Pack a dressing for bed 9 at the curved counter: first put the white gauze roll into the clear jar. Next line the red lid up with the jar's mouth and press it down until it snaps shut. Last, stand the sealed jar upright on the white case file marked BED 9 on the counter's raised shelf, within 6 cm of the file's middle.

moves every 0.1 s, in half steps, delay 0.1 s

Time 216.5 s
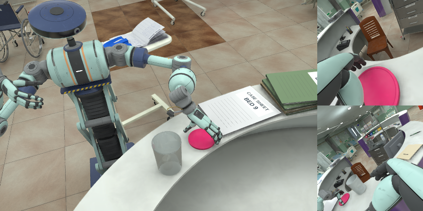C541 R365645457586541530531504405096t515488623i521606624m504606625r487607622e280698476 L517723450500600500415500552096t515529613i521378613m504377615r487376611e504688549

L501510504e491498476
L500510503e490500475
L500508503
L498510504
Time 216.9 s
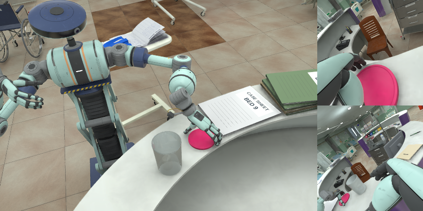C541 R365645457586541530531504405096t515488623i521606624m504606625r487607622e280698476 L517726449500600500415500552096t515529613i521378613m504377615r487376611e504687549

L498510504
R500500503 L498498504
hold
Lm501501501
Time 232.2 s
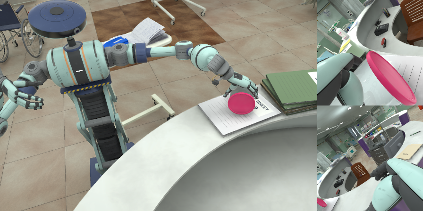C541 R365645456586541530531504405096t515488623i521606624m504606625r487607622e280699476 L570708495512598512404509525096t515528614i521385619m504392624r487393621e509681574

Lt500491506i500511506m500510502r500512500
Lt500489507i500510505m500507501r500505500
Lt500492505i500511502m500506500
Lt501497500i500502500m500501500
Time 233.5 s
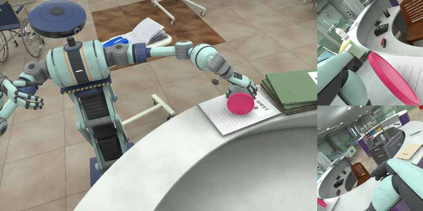C541 R365645457586541530531504405096t515488623i521606624m504606625r487607622e280699476 L570708495512599512404509525096t516516621i521397625m504401626r487402622e509681574

L501480504484500503500
L501464507474500506500
L499456508467500507500t497475504i500518504m501515499
L498456510462502507500
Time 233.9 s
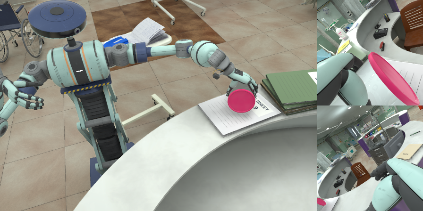C541 R365645456586541530531504405096t515488623i521606624m504606625r487607622e280699476 L570704494509600499403509524096t516516621i521397625m504401626r487402622e509680577

L499464508462502507500
L501470507461502509500
L501478507461500509500
L501480507461500509500
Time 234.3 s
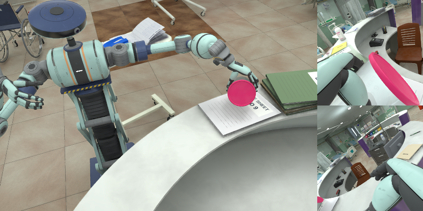C541 R365645457586541530531504405096t515488623i521606624m504606625r487607622e280699476 L570697494503596473403509523096t515516621i521396625m504401626r487402622e509678587

L499484508462502507500
L499486508462502507500t497476504i500520504
L499490508464502509500
L501492507462502510500
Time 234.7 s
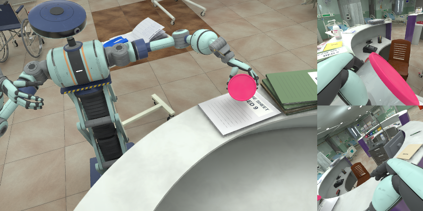C541 R365645457586541530531504405096t515488623i521606624m504606625r487607622e280699476 L570694494497585448403509521096t515516621i521396625m504401626r487402622e507676598

L501496507462502510500
L501498507464502509500e499506506
L501500507462500507500
L501502504462500507500
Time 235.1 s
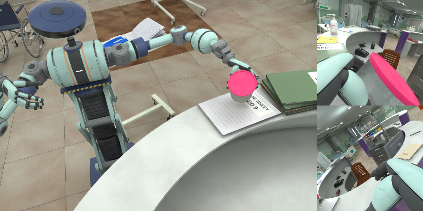C541 R365645456586541530531504405096t515488623i521606624m504606625r487607622e280699476 L570693493490566425402508519096t514516621i522397625m504401626r488402622e504675607

L501508504462502510500
L500512503462502510500
L501514504462502510500
L501516504468502508500t498477504
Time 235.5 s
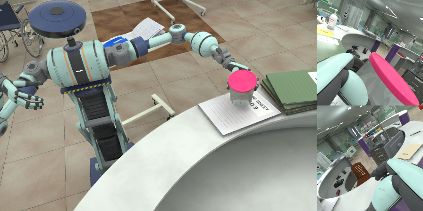C541 R365645456586541530531504405096t515488623i521606624m504606625r487607622e280699476 L570694493486545412402506518096t514516621i522397625m504401626r488402622e503675610

L503516507472500507500
L503514507475500507500
L502512506479500506500
L501508504487500503500
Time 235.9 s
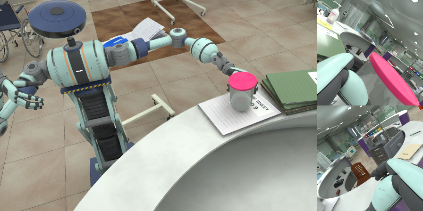C541 R365645456586541530531504405096t515488623i521606624m504606625r487607622e280699476 L570697493484525405402504518096t514516621i522397625m504401626r488402622e503684612

L500504503493500501500
Lt499478504
hold
hold
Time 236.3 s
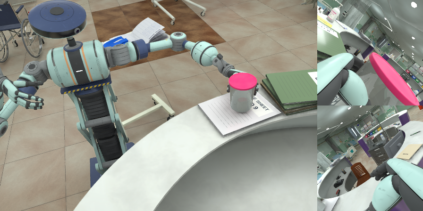C541 R365645456586541530531504405096t515488623i521606624m504606625r487607622e280699476 L570698493484522404402505518096t514516621i522397625m504401626r487402622e503687612

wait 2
L498502501
L498506501
L497508503
L498508504
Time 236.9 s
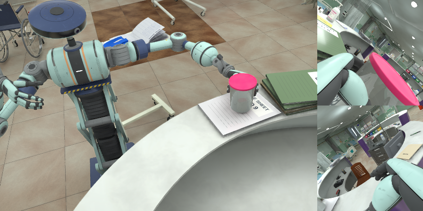C541 R365645456586541530531504405096t515488623i521606624m504606625r487607622e280699476 L570699493484522404402505518096t514516621i522397625m504401626r488402622e503688612

L498508504t500479504i499519504m500515500
L498508504
L497508503
L497508503
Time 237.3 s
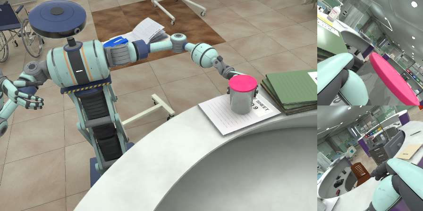C541 R365645456586541530531504405096t515488623i521606624m504606625r487607622e280699476 L571701493484522404402505518096t516517621i521396625m504401626r487402622e503690611

R500500503 L497496503t496479503i500521504r499504500
hold
hold
Lt495480504i500519504r500505501
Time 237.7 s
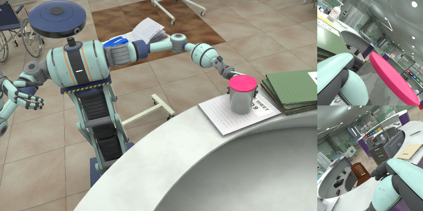C541 R365646456586541530531504405096t515488623i521606624m504606625r487607622e280699476 L571701493484522404402505518096t517516621i521397625m504402626r487403622e503690611

hold
hold
Lt496480504i500518504m501514500r500504500
Lt498490502i500509502m501506500r500502500
Lt500499500i500501500m500499500r500499500
